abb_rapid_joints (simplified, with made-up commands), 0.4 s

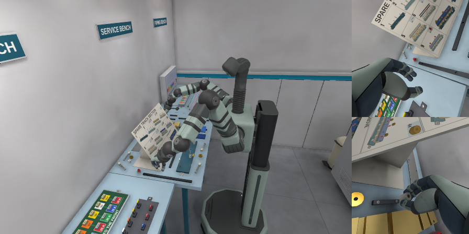R joints 117 41 53 80 34 -25 -85, 604 -213 67, 0 -1 -100, 67 74 0, 7, tips 13 31 104, 20 53 105, 5 48 105, -8 34 50. L joints 159 9 -51 116 -52 -21 -46, 427 371 149, 0 0 -100, -90 44 0, 23, tips 12 -22 105, 20 -57 105, 6 -57 105, -9 -34 55. Torso joints 672. Base. Camera 122 1047 842, 25 -84 -48, -97 -26 -6
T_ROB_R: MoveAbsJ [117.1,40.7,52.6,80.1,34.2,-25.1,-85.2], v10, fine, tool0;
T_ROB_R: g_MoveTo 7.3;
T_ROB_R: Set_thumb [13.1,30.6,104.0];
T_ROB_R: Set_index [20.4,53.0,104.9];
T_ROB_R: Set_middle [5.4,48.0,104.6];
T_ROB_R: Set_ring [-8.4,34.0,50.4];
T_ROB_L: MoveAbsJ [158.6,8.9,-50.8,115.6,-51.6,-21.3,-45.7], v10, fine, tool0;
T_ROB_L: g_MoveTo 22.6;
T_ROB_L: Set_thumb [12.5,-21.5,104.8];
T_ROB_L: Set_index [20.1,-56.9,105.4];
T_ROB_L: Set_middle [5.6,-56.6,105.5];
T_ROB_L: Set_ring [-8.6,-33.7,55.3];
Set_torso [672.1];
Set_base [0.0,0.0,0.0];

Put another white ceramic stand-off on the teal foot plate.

T_ROB_R: MoveAbsJ [129.7,58.9,50.8,113.1,41.5,-10.4,-77.1], v400, fine, tool0;
T_ROB_R: g_MoveTo 0.0;
T_ROB_R: Set_thumb [14.0,43.1,99.4];
T_ROB_R: Set_index [19.0,45.4,102.4];
T_ROB_R: Set_middle [5.1,44.1,102.6];
T_ROB_R: Set_ring [-8.4,34.5,48.2];
T_ROB_L: MoveAbsJ [158.6,8.9,-50.6,115.3,-51.6,-21.4,-45.5], v10, fine, tool0;
T_ROB_L: g_MoveTo 22.5;
T_ROB_L: Set_thumb [12.5,-21.4,104.9];
T_ROB_L: Set_index [20.1,-56.7,105.4];
T_ROB_L: Set_middle [5.6,-57.3,105.5];
T_ROB_L: Set_ring [-8.6,-33.6,55.4];
Set_torso [671.1];
Set_base [-0.2,-0.2,0.0];
